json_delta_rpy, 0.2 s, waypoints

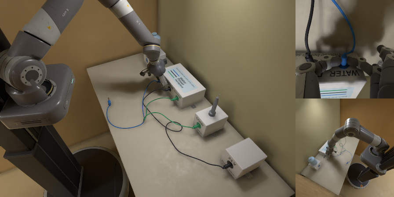R 585 313 49, 20 15 -97, -33 94 8, 11, tips 0 -20 158, 30 94 176, 0 14 161, -30 95 176. Base. Camera 441 -551 816, 5 69 -72, 99 -11 -3

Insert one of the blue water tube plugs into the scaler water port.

{"arm": {"position": {"x": -0.2, "y": -0.2, "z": -0.3}, "grip": 0.15, "thumb": {"thumb_x": 0.0, "thumb_y": -6.0, "thumb_z": 0.0}, "index": {"index_x": 0.0, "index_y": 11.0, "index_z": -5.5}, "middle": {"middle_x": 0.0, "middle_y": 8.0, "middle_z": -0.5}, "ring": {"ring_x": 0.0, "ring_y": 11.0, "ring_z": -6.0}}, "base": {"forward": 0.1, "left": 0.0, "turn_left": 0.0}}
